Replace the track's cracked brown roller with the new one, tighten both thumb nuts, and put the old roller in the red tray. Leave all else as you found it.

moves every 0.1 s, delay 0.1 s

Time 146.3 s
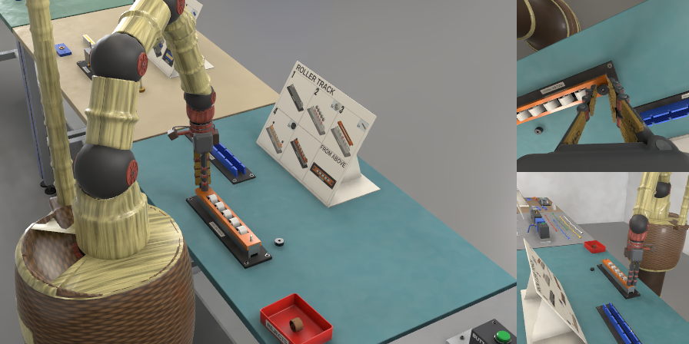C533 R461820733500600500490500599023e445664678

R499498500500555500500
R499498500501555500500
R499498500501555500500
R499498500500555499500
R500498500500555499500
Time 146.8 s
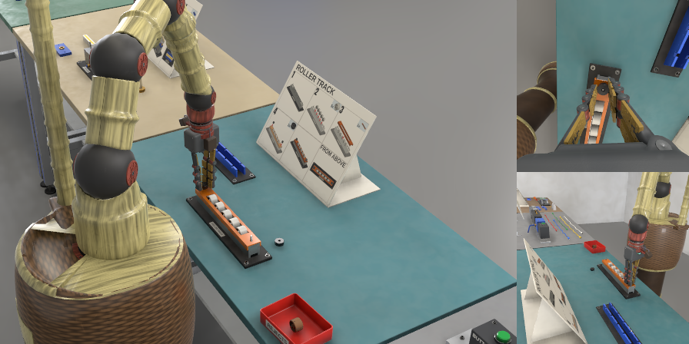C533 R461820733500600500579500561023e445664678

R500498499501551500500
R500498499501532500500
R500498499501512499500
hold
hold
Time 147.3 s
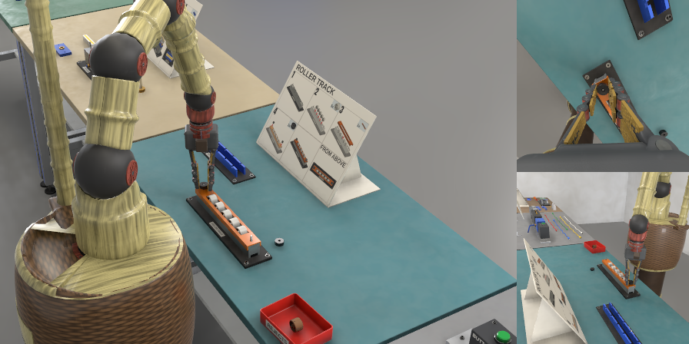C533 R461820734500600500600500506023e445664678

R500498499500500500510
hold
R500498499500499499500
R500498499501497499500
R500498499501490500500
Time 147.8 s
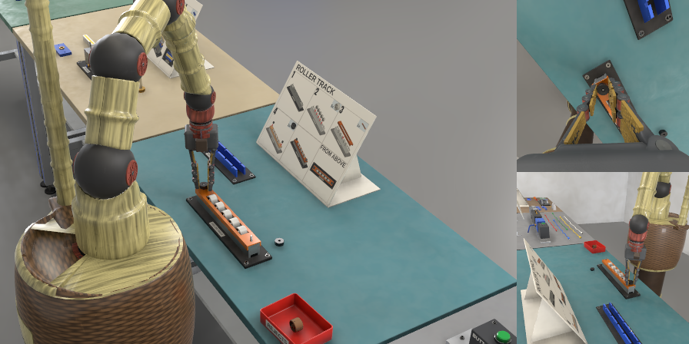C533 R461820734500600499600500507023e445664678

R499498498500480500500
R499498498500465500500
R499498499500451500500
R499498498500445500500
R499498498500444500500
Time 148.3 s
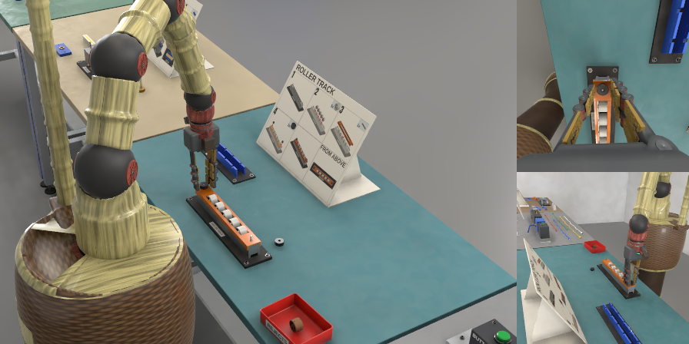C533 R461820734500600500578500562033e445664678

R500498498500444500500
R500498499500444500500
R500498499500444500500
R499498499500444500500
R499498498500444500500
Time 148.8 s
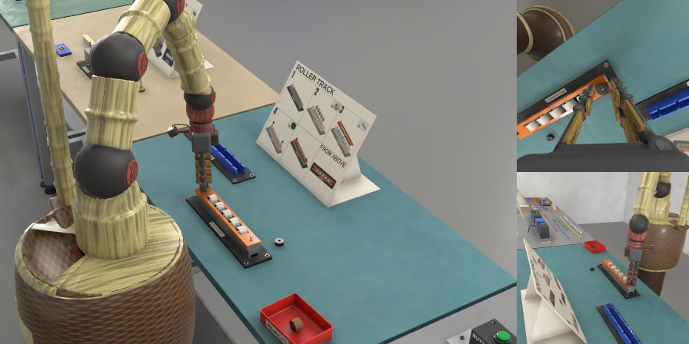C533 R461820734500600500486500599033e445664678

R500498498500444500500
R500499498500444500500
R500499499500444500500
R499498499500444500500
R499498499500444500500
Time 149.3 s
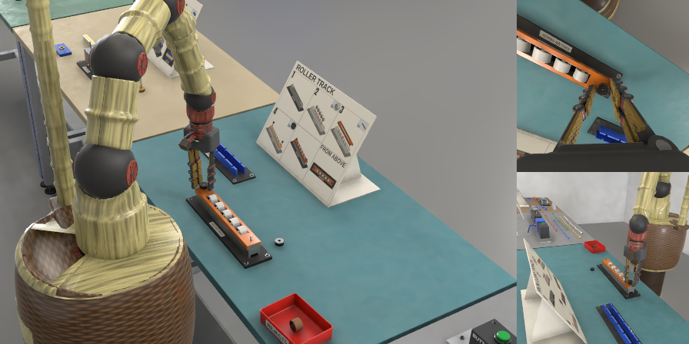C533 R461820734500600500408500538033e445664678

R499498499500444500500
R500498499500445500500
R500498499500445500500
R500498498500444500500
R499498498500444500500
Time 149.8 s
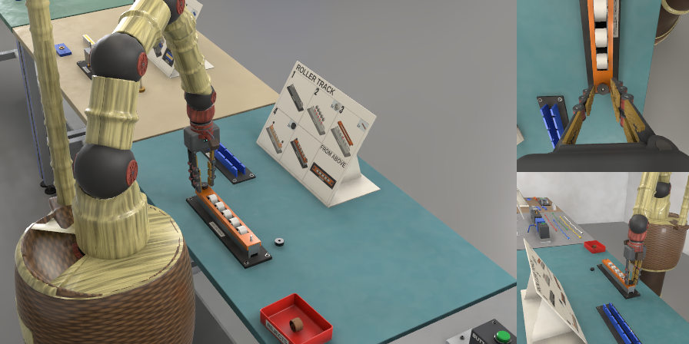C533 R461820734500600500420500440033e445664678

R499498498500444500500
R499499499500444500500
R500499499500444500500
R500498499500444500500
R500498499501444500500
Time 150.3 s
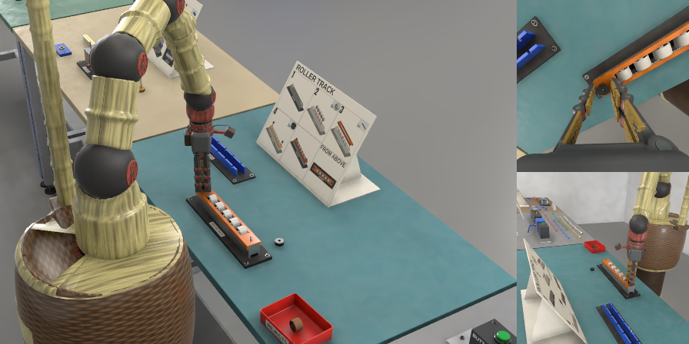C533 R461820734500600499511499401033e445664678

R499498498501444500500
R499498498500448500500
R499498499500467500500
R500498499500488500500
hold
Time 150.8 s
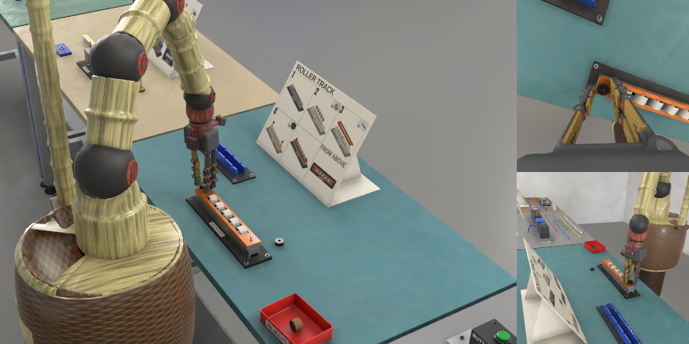C533 R461820734500600500580500440033e444664678

hold
R499498499500500500482
hold
R499498499500501500500
R500498498500504500500
R500498498500510500500
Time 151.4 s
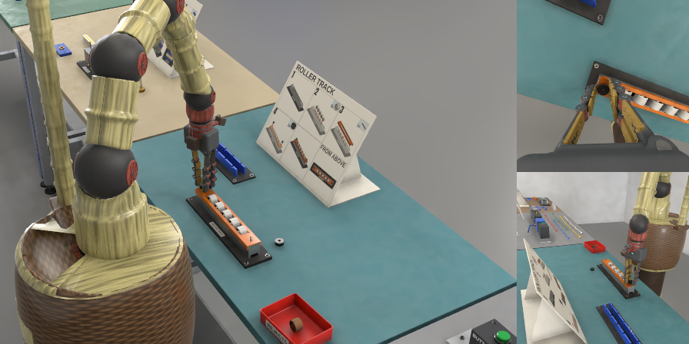C533 R461820734500600500580500439024e444664678

R500498499500519500500
R500498499500535500500
R500498499501549500500
R499498499501555499500
R499498499500556499500
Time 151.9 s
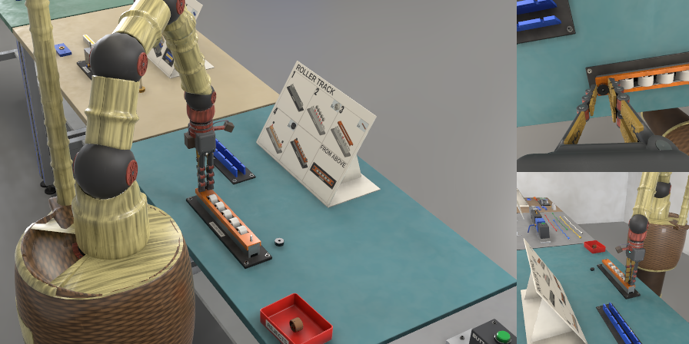C533 R461820734500600500531500405023e445664678

R499498499500556500500
R499498499500556500500
R499498499500556500500
R499498499501556500500
R499498499501556500500
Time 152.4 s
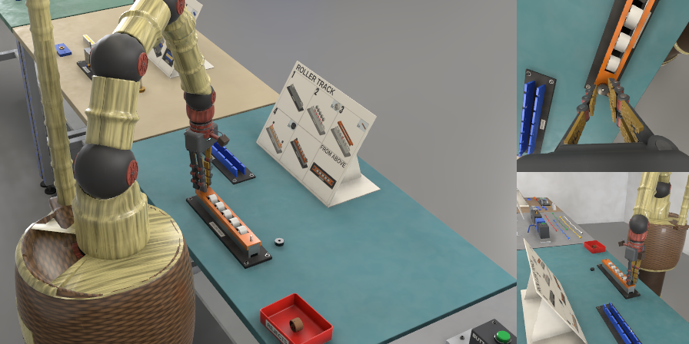C533 R461820734500600500434500425023e444664678

R499498499501556500500
R499498499500556500500
R499498499500556500500
R499498499501556500500
R499498499501556499500
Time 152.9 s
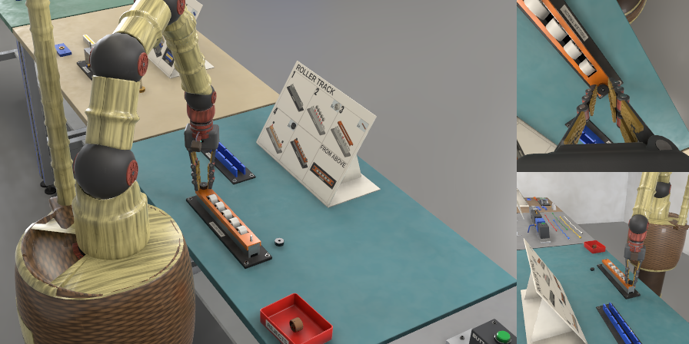C533 R461820734500600500402500519023e445664678

R499498499500556499500
R499498499500556500500
R499498499500556500500
R499498499500556500500
R499498499500556500500
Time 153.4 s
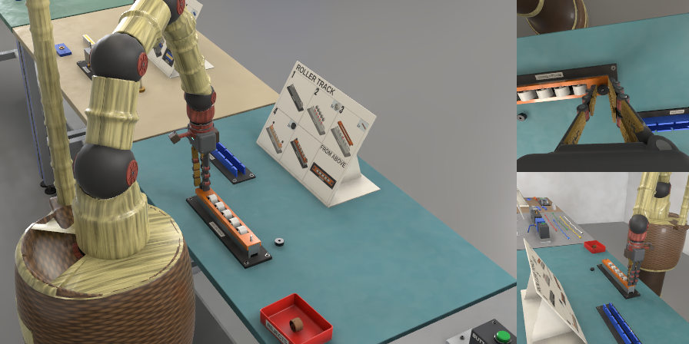C533 R461820733500600500466500594023e445664678

R499498499500556499500
R499498499500556499500
R499498499500556500500
R499498499501556500500
R500498499501556500500
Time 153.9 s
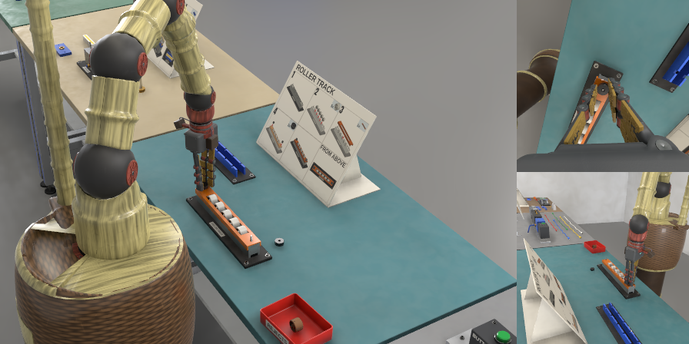C533 R461820734500600499564500577023e445664678

R500498499501556500500
R500498499500552499500
R500498499500533499500
hold
R500497499501502500500
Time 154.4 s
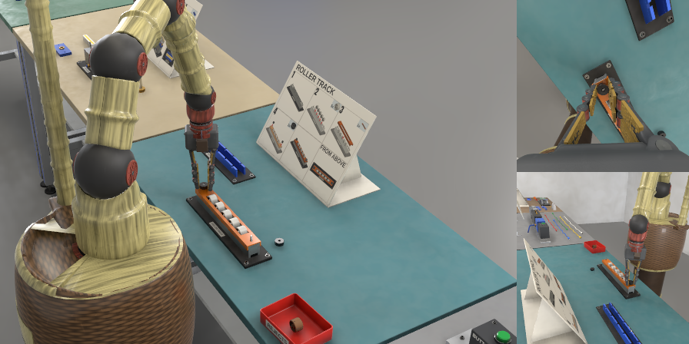C533 R461820734500600499600500507023e445664678

hold
Re500501507
hold
hold
R500498499500500500510
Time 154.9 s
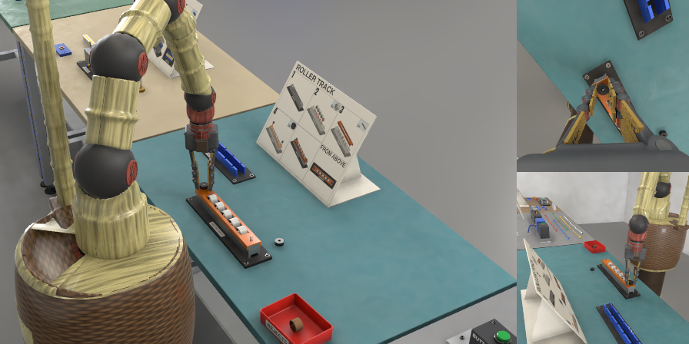C533 R461820734500600500600500506023e445664678

hold
R500498499500499500500
R500498499500497500500
R499498499500490500500
R499498498500480500500
R499498498500465500500
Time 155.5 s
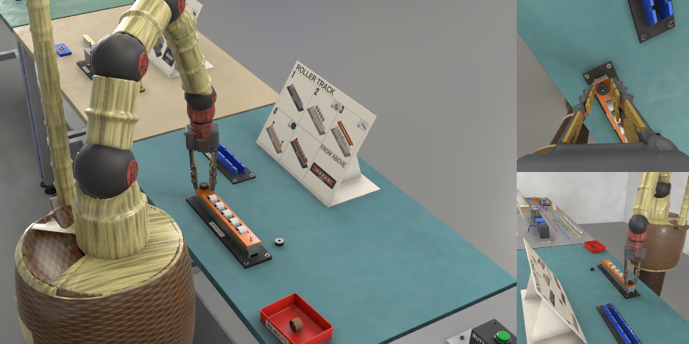C533 R461820734500600500599500517033e445664678

R499498498500452500500
R499498499500446500500
R500498499500444500500
R500498499500444500500
R500498498500444500500
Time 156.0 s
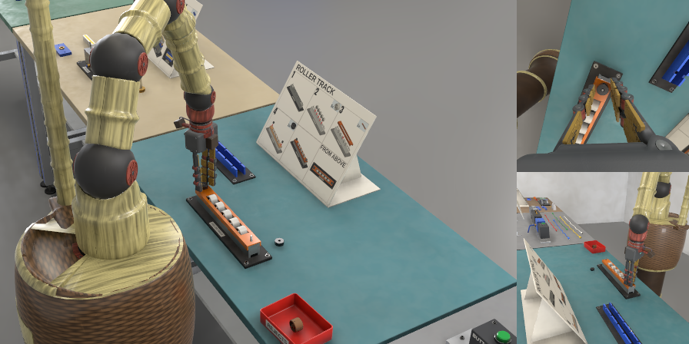C533 R461820734500600500547500588033e445664678

R499498498500444501500
R499498498500444501500
R500498499500444500500
R500499499500444500500
R499499499500444500500
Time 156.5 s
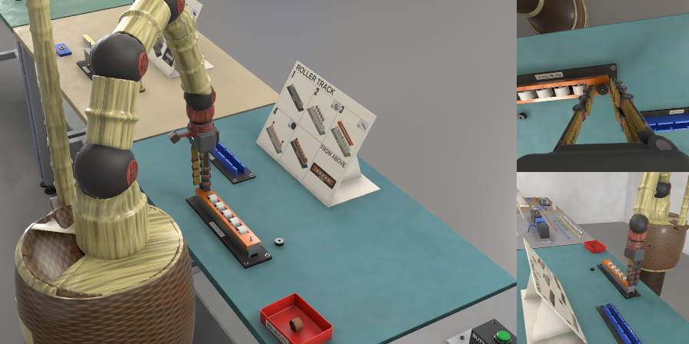C533 R461820734500600500447500585033e445663678

R499498498500444500500
R500497499500444500500
R500498499500445500500
R500499499500445501500
R499499498500444501500
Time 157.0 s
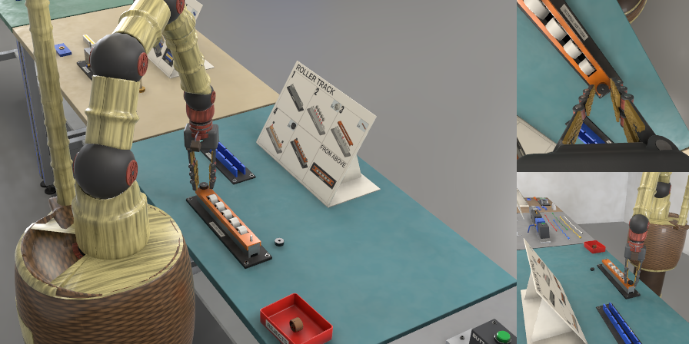C533 R461820734500600500400500498033e445663678

R500498498500444500500
R499498498500444500500
R499498499500444500500
R499498499501444500500
R500498499501444500500
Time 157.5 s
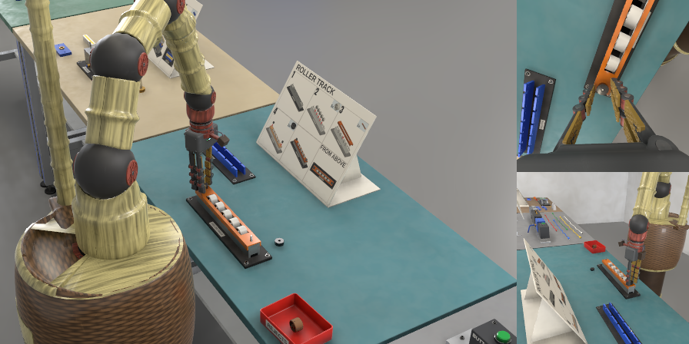C533 R461820734500600499451500413033e445664679

R500498498500444500500
R500498499500444500500
R499498499500444500500
R499498499500445500500
R499498498500448500500
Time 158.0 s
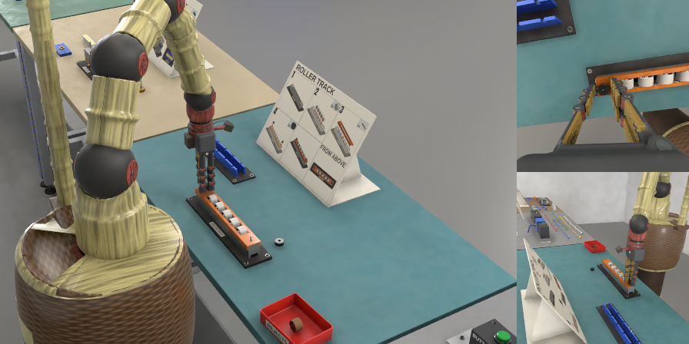C533 R461820734500600500550500414033e445663678

R500498498500467500500
R500498498500488500500
hold
hold
R499498499500501500482
hold
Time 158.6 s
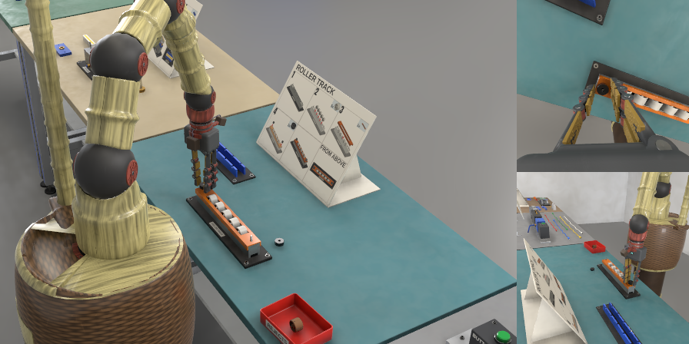C533 R461820734500600500580500440033e445663678

hold
R500499499501503500500
R500499499501510500500
R500498498500519500500
R499497498500535500500
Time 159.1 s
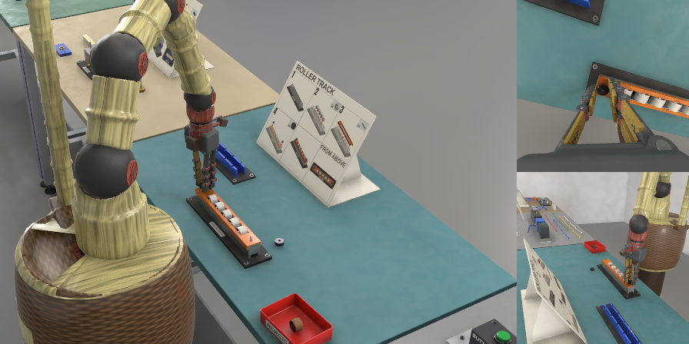C533 R461820734500600500573500432024e445664678

R499497498500549500500
R499497499500555500500
R499497499500556500500
R499497499500556500500
R499497499500556500490
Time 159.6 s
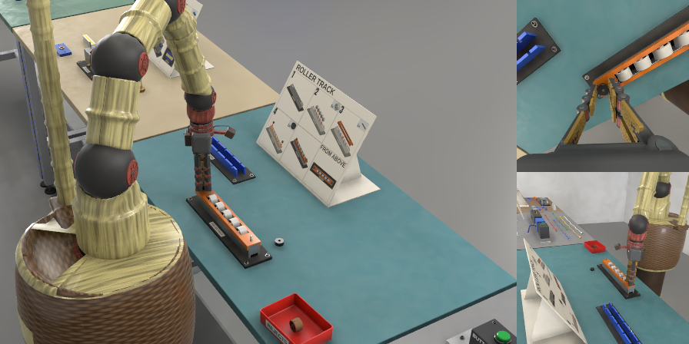C533 R461820734500600500490500401023e445664678

R499497499500556500500
R499497499500556500500
R499497499500556500500
R499497499500556500500
R499497499500556500500
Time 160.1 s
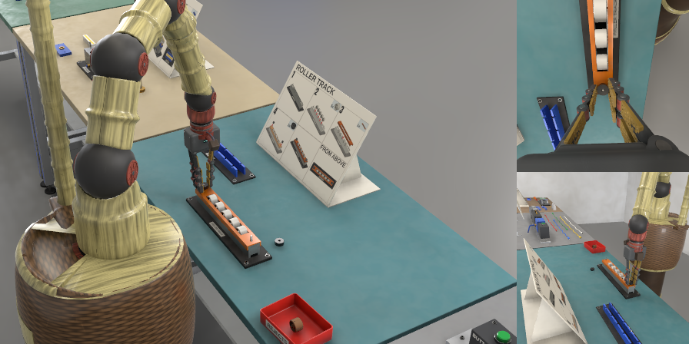C533 R461820733500600500409500458022e445664678

R499497500500556500500
R499497500500556500500
R499497500500555500500
R499497500500556499500
R499497500500556499500
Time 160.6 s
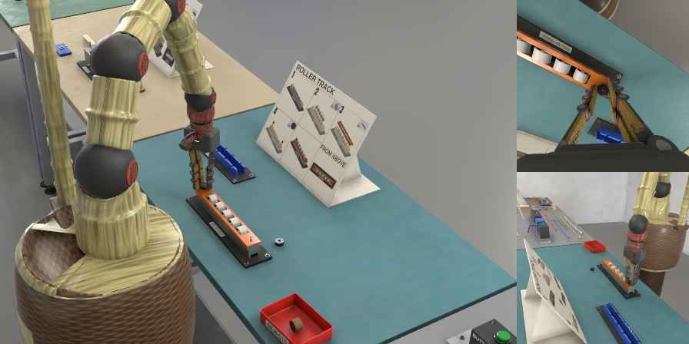C533 R461820733500600500418500557022e445664678

R499497500500556500500
R500497500500556500500
R500497500500556499500
R500497500500556499500
R500497499501556499500
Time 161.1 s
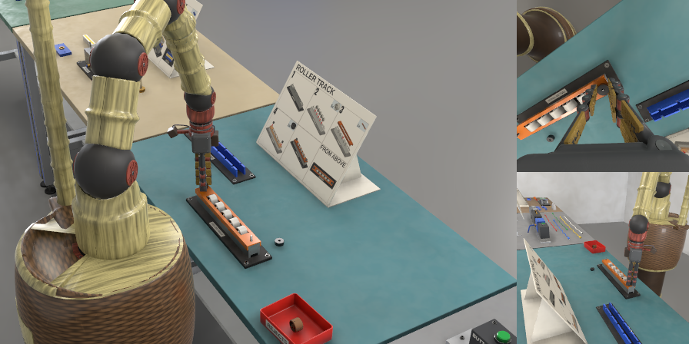C533 R461820734500600500507500600022e445664679

R500497499501556500500
R500497499501556500500
R500497499500556499500
R500497499500556499500
R500497499500552499500
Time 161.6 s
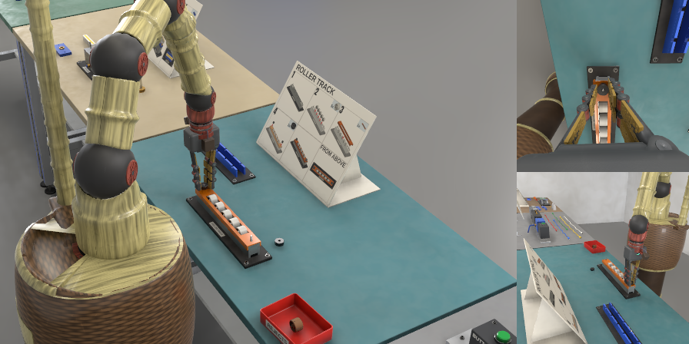C533 R461820734500600499590500544022e445664678

R500497499501533499500
hold
R500497499500502499500
hold
hold
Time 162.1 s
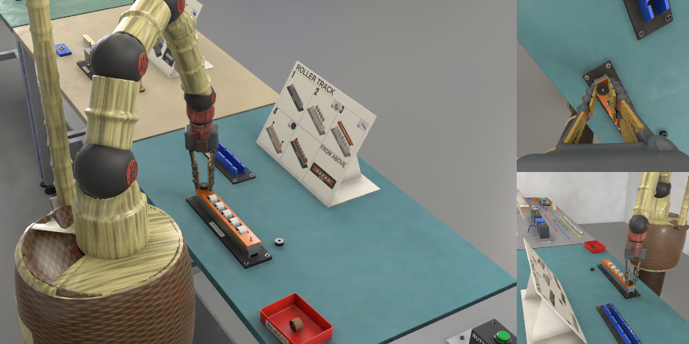C533 R461820734500600500600500506022e445664678

R500497499500499500510
hold
hold
R500497498500497500500
R499497498500490500500
R499499498500481500500
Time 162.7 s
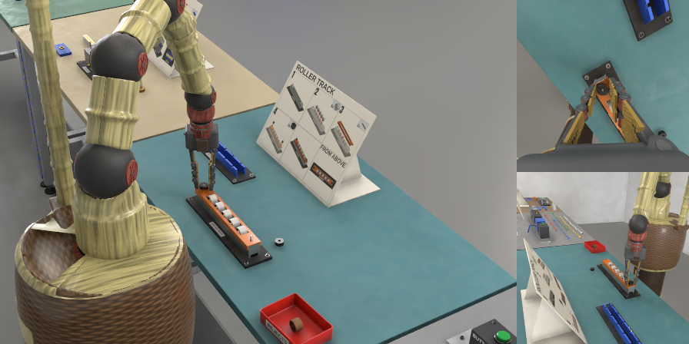C533 R461820734500600500600500508030e445664678

R499499499500467500500
R499499498500454500500
R499498498501449500500
R500498498500448500500
R500498498500448500500
